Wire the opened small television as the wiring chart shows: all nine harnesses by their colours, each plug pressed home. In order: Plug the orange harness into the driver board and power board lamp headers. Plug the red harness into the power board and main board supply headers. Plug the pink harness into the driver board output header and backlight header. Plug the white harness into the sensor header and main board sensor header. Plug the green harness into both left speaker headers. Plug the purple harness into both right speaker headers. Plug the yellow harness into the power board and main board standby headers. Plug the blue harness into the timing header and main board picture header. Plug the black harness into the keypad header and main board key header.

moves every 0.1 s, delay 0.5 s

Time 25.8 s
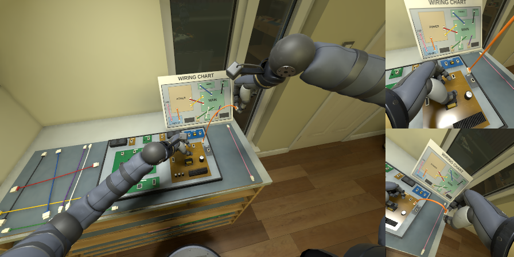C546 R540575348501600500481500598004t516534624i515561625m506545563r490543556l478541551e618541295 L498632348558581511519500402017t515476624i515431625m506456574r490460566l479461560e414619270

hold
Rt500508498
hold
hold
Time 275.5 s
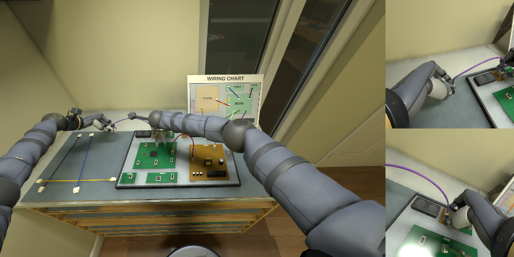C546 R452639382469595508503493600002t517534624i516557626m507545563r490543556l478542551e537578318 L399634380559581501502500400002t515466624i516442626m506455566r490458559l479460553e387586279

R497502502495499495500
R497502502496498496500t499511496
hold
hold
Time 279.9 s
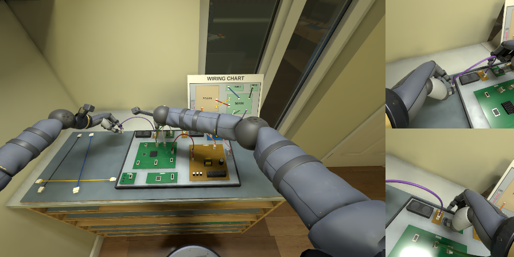C546 R457627382473596506502495600012t516527624i515566625m507543569r490541562l478540555e543571321 L416626372553585500507496400001t515466624i516442626m506456566r490458559l478459553e377580269

R540506518498498512500l501500501e546509502 L528515492498499503500m500500502r500501501l501501501
R538515518498498511500r500499501e542515498 L518510495r500501502l501501502
R530517516498498509500l500500501e531516496 L508505497m500501502
R519515511498499506500l500499501e518511497 L501503498
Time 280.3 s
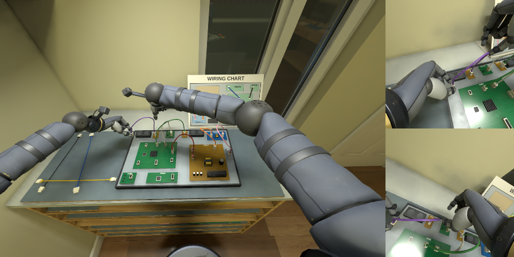C546 R462610385481598505502495600013t516527624i515566625m506543573r490541564l478540558e547563323 L431630367551586498509492401001t515465624i516443626m506455563r490457556l478458551e379582270

R511510507499499503500
R505505503
hold
hold
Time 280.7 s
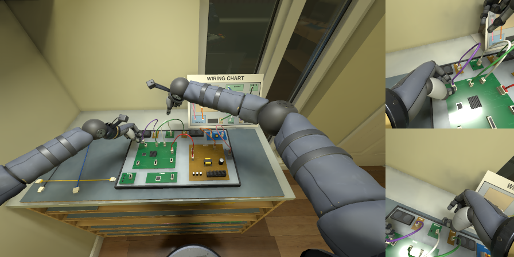C546 R476612391466594501499499600013t516527624i515566625m506543574r490541565l479540559e562568322 L440636364548588497511491401002t515466625i516442626m506455565r490458558l478459553e380584271

hold
hold
L501500500500500505500
L502500500501500510500t501492498m500500501r500500501
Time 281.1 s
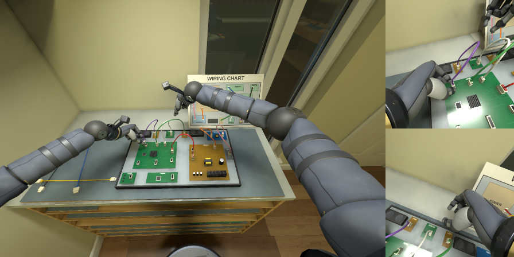C546 R480616394462593499498500600013t516527624i515566625m506543574r490540566l478539560e565570322 L441636363548587497511490401001t515466625i516442626m506456566r490458558l478459553e380584271

L504500500502500511500
L503501499502500510500
L502502499501500507500
L501504499500500504500
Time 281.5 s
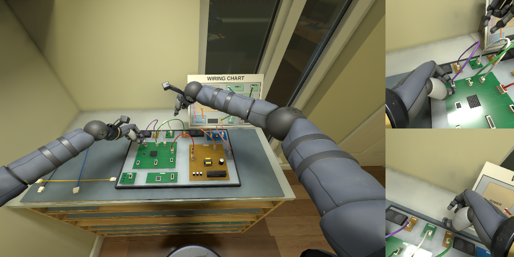C546 R481616394462593499498500600013t516527624i515566625m506543574r490540566l478539560e565570322 L441636363546589497511491401001t515466625i516442626m506456566r490458558l478459553e381584271

L500504500
L500503501
L502502502
L503501502501499500500
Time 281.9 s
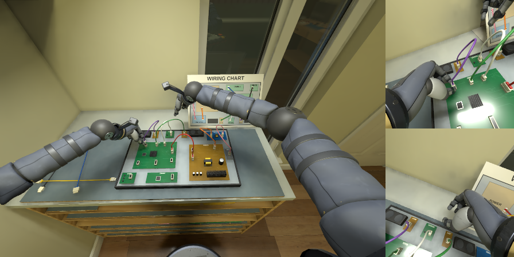C546 R480616394462593499498500600013t516527624i515566625m506543574r490540566l478539560e565570322 L441637363533594499512495401001t515466625i516442626m506456567r490458559l478459553e382584273

L503501502502498499500m500500499r500500499
L502501501503497497500
L501501500505499495500t501491497i501508497
L499502500507502494500t501489497i501510497l500500499e493501489
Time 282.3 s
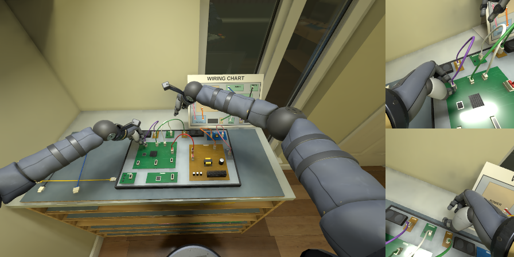C546 R480616394462593500498500600013t516527624i515566625m506543574r490540566l478539560e565570322 L442638364532595499512495401001t515466625i516442626m506456567r490458559l478459553e382585274

L497502499508504492500t502488497i502511497m500499498r500500499
L495503498508504492500t501487496i502512496r500499498l500499498
L495503497507500494500t501486495i502513495m500499498
L496503497505496497500t501485495i503515495
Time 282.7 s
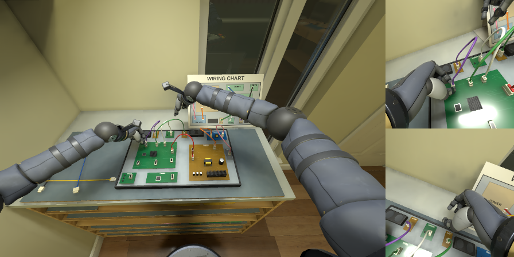C546 R480616394462593499498500600013t516527624i515566625m506543574r490540566l478539560e565570322 L443638364537593505514500401001t515466624i516443626m506456566r490458559l478459553e382586272

L497502498502499503500m500500499r500500499
L499501499498503509500i502515495
L503501501495501513500m500500499
L505502502494498514500t500490497i501512496
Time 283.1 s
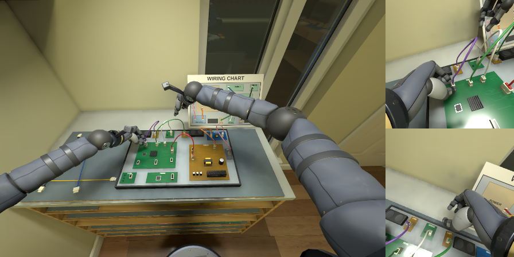C546 R480616394462593499498500600013t516527624i515566625m506543574r490540566l478539560e565570322 L441639364546588514512509401001t516465624i516443626m506455564r490457557l478458551e379587267

L503502501496498509500t500489497i502513496
L501502500498499504500t500487496i502514495
Lt500485495i502515494
hold
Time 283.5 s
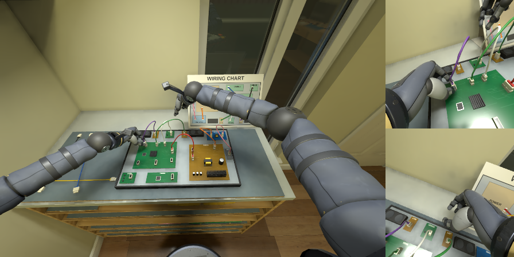C546 R480616394462593499498500600013t516527624i515566625m506543574r490540566l478539560e565570322 L441639363536593512511509401001t516465624i516442627m506455563r490457556l478458551e380587268

hold
L499503500499497500500t501482494i503517494
L498503500500495500500t503474489i505526489m500500501
L498504499504501500500t503471487i505529486
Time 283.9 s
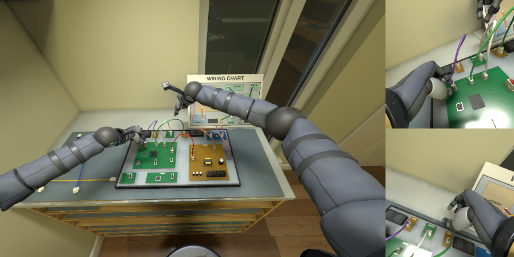C546 R480616394462593500498500600013t516527624i515566625m506543574r490540566l478539560e565570322 L442639364528596509512506401001t515465624i516443626m507455563r490457556l478458551e381587271

L499505498508508501500t503471487
L499506499504505501500i505529486m500500499
L499506500498498500500
L499506501496496500500
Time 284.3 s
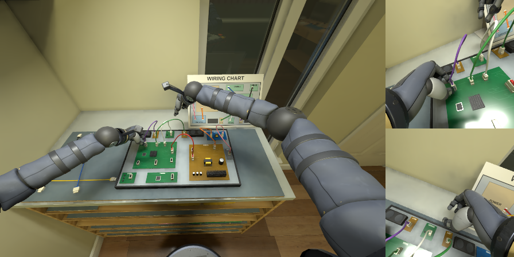C546 R480616394462593500498500600013t516527624i515566625m506543574r490540566l478539560e565570322 L442639364528595511515507401001t515465624i516443626m507455563r490457556l478458551e382587271

hold
hold
hold
L499507500499500500500t504468485i506534482
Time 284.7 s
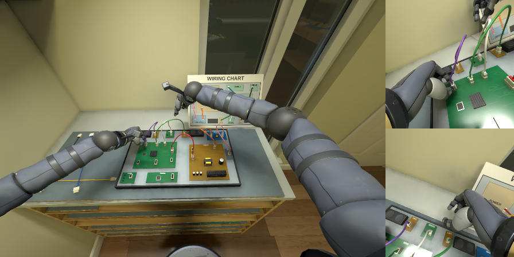C546 R480616394462593500498500600013t516527624i515566625m506543574r490540566l478539560e565570323 L442639364528595514511511401000t515464624i517443626m507455563r490457556l478458551e381588270

L499509500t505465482i507537479
L499509500503500500500t505464481i507537478
L500510499506500501500
L499510500500500501500
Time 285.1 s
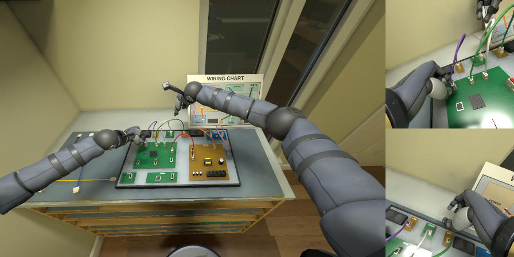C546 R480616394462593500498500600013t516527624i515566625m506543574r490540566l478539560e565570323 L441639364528595513512510401000t515464624i517443626m507455562r490457556l478458551e381588270

L498510501494500500500e502495507
L499510501498500500500
L500510499505500501500
L500510499502499501500i508538478
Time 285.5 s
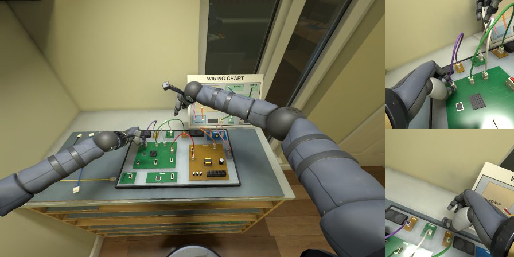C545 R480616394462593500498500600013t516527624i515566625m506543574r490540566l478539560e565570323 L441640364528594518512515402000t515464624i516443626m507455562r490457556l478458551e381589269

L499511501497499500500
L499509502496500500500
hold
hold
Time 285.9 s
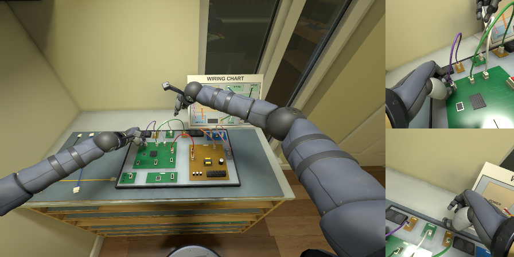C546 R480616394462593500498500600013t516527624i515566625m506543574r490540566l478539560e565570323 L441640364528594518512515402000t515464624i516443626m507455562r490457556l478458551e380589269

hold
Rt500497500i500503500 L499504500t503472488i506530485
L500501500t501490497i502511496
L500500500t500501500i500499500
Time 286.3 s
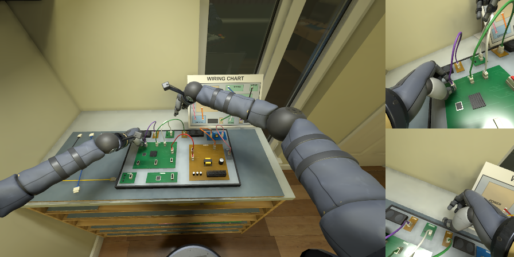C546 R480616394462593500498500600013t516527624i515566625m506543574r490540566l478539560e565570323 L441641364528595516512513402000t516464624i516443626m507455562r490457556l478458551e381588269

L499500500t500502500i500498500
L497496500t500503500i499497500
L493491499t500503500i499497500
R500498498500499501500 L486486497500500502500t500507500i499492499m500501505r500501502l501502502
R500494494499497502500 L477484494499500504500t500505500i500494499m500501504r500502506l500501503
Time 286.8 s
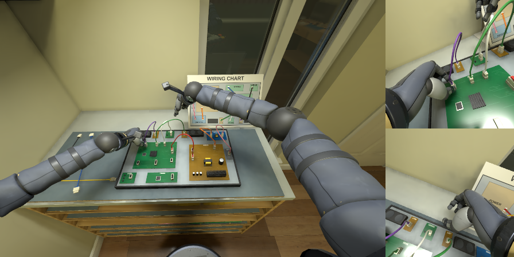C546 R480616394462593499498500600016t515525624i516569625m506543574r490540566l478539560e565570322 L441641363528595515512512401001t515465624i516442626m507455562r490457556l478458551e381588269

R500487488499494504500 L468484490499500508500m500501507r500501504l501502505
R500480483499491506500 L461487486498500512500l500501504
R500474477498488508500 L456492483497500515500m500499504r500500502l500500502e485479484
R500472473498486509500 L454495482497500517500t500502500i500499500m500500502l500500502
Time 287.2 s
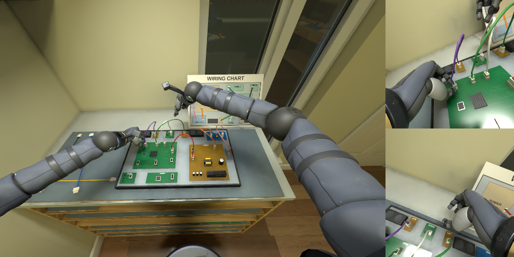C546 R480616394462593499498500600017t515524624i516569625m506543574r490540566l478539560e565570322 L439638363527595515512512401007t515469624i515438626m507455563r490457556l478458551e379586267

R499472471498487509500 L452498481497499518500m500500502r500500502
R499475468498488508500 L452502480496499518500t500501500m499500502r500500502l500500502
R499483463498491506500 L452505479496500518500m499500502r500500502l501500502
R499493457499495503500e520501493 L452508478496500517500m500500502r500500502
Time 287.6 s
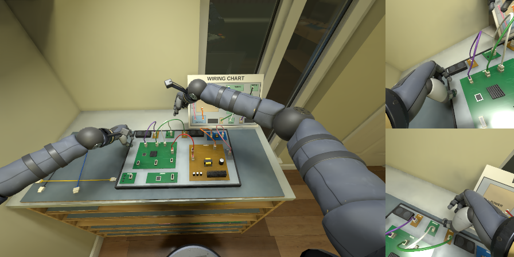C546 R480609388456590494487501599017t515524624i516569625m506543574r490540566l478539560e573569321 L424632358513598513511511401013t515473624i515433625m507456570r490459561l478461556e372578261

R498502451499499501500e519500493 L453511478497500517500
R498507447500502499500 L453512478497499517500r500501501
R498512447500502498500 L453512477497499516500
R498517450500502498500 L453511477496500517500
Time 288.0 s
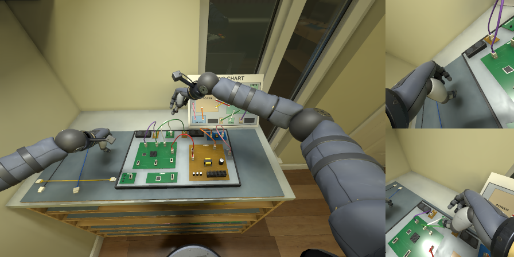C546 R479598374448584483469500595017t515524624i516569625m506543574r490540566l478539560e583569318 L402632349487599508509509401015t515474624i515432625m506456573r490459564l478460558e368572252

R498526457 L453512478496500517500
R499534464499499500500 L453511479497499517500
R499542472499497502500e505527488 L452511479497499518500
R499547477499496503500e505528486 L453510480497500518500
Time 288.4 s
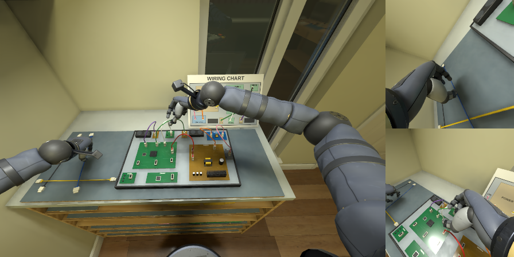C546 R479599353447583483469500595017t515524624i516569625m506543574r490540566l478539560e590570315 L380636340462593503508506400015t515474624i515432625m506456574r490459566l479461559e365569244

R499546481499496503500e504526486 L457509482497500516500
R499540484499497502500 L463508484497499514500
R500528489500498501500 L474505488498500510500
R500517494500499501500 L485503493499500506500
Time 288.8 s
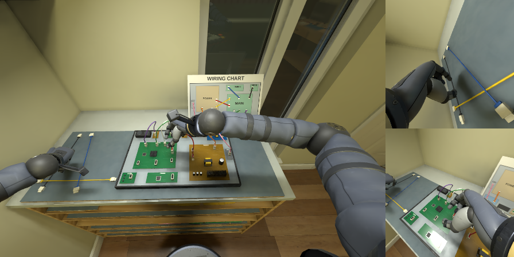C546 R478611335448584483470501595017t515524624i516569625m506543574r490540566l478539560e592580311 L359641330440580498507503400015t515474624i515432625m506456574r490460566l479461559e364567237

R500508497 L493501497500500503500
hold
hold
hold
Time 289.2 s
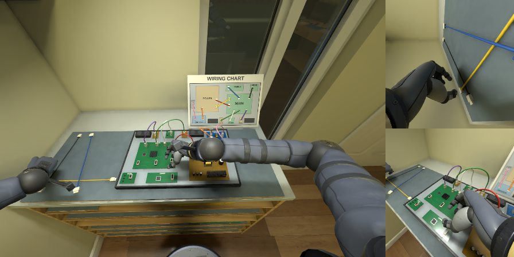C546 R477630327446581479465501594017t515524624i516569625m506543574r490540566l478539560e593591306 L340644322424564495507500400015t515474624i515432625m506456574r490460566l479461559e363567235

L500507499500501500500
L500514499500502500500
L500516499500502500500
L500513500t500497500i500504500
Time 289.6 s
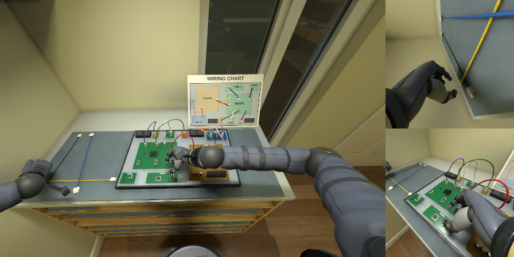C546 R477633326445581479464500593017t515524624i516569625m506543574r490540566l478539560e593592305 L337644321421561495507500400015t515474624i515432625m506456574r490460566l479461559e363567235

L500508500t500496500i500505500
L500503500t500496500i500505500
Lt500496500i500506500
L500501500t500496500i500507500
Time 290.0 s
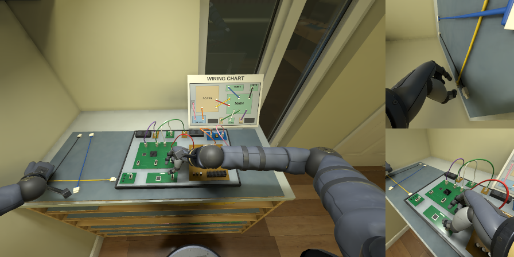C546 R477632326445581479464500593017t515524624i516569625m506543574r490540566l478539560e593592305 L337650321421561496504500400015t515474624i515432625m506456574r490460566l479461559e364569236

Lt500496500i501507499
Lt500499500i501508499
Lt501495498i502509497m500500499
Lt502487496i503515495m500500497r500500497l500500497
